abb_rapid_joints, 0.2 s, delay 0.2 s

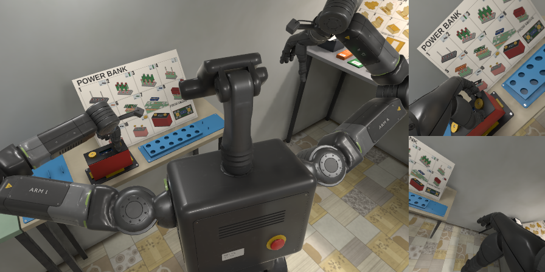R joints 138 68 -70 116 -79 109 -130, 359 -298 340, 0 0 -100, 100 0 0, 96, tips 15 -12 123, 21 106 124, 4 106 125, -13 107 122, -28 104 102. L joints 132 72 -113 133 68 -77 72, 436 283 103, 0 0 -100, -99 -16 0, 27, tips 15 -25 124, 24 -67 125, 6 -68 125, -10 -41 62, -22 -40 56. Torso joints 189. Base. Camera -308 160 761, 71 -18 -67, -27 -96 -2
T_ROB_R: MoveAbsJ [137.5,67.9,-69.6,116.2,-79.2,109.2,-129.7], vmax, fine, tool0;
T_ROB_R: g_MoveTo 96.0;
T_ROB_R: Set_thumb [14.9,-12.0,123.1];
T_ROB_R: Set_index [21.1,105.7,124.2];
T_ROB_R: Set_middle [3.9,106.3,125.3];
T_ROB_R: Set_ring [-12.5,106.7,121.6];
T_ROB_R: Set_little [-28.1,104.4,102.2];
T_ROB_L: MoveAbsJ [131.6,72.0,-113.3,133.0,67.6,-76.5,72.2], vmax, fine, tool0;
T_ROB_L: g_MoveTo 27.2;
T_ROB_L: Set_thumb [14.7,-25.2,123.7];
T_ROB_L: Set_index [24.4,-67.4,124.7];
T_ROB_L: Set_middle [5.7,-67.6,124.9];
T_ROB_L: Set_ring [-10.1,-41.0,62.1];
T_ROB_L: Set_little [-21.9,-40.5,55.9];
Set_torso [188.8];
Set_base [0.0,0.0,0.0];

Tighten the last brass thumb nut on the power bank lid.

T_ROB_R: MoveAbsJ [137.5,68.0,-69.6,116.3,-79.2,109.2,-129.7], vmax, fine, tool0;
T_ROB_L: MoveAbsJ [128.0,51.8,-112.2,124.9,77.2,-105.5,129.1], vmax, fine, tool0;
T_ROB_L: g_MoveTo 28.8;
T_ROB_L: Set_thumb [14.7,-24.4,123.9];
T_ROB_L: Set_index [23.9,-68.4,125.2];
T_ROB_L: Set_middle [6.7,-67.9,124.9];
T_ROB_L: Set_ring [-10.1,-40.4,65.5];
T_ROB_L: Set_little [-20.9,-39.1,59.2];
